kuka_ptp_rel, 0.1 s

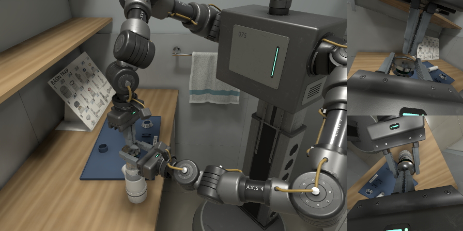R joints 116 0 -129 81 -55 31 -122, 581 -67 254, 1 0 -100, 92 40 1, 4. L joints 57 24 -91 91 14 5 -120, 585 -72 219, 39 -92 2, -92 -39 0, 55. Torso joints 813. Base. Camera 815 502 729, -48 -69 -54, -81 58 -2

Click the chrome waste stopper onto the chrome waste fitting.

R: PTP_REL {A1 -0.29, A2 -0.04, A3 -0.08, A4 -0.08, A5 0.10, A6 -0.22, A7 0.00}
R: GRIP(7.1)
L: GRIP(44.8)
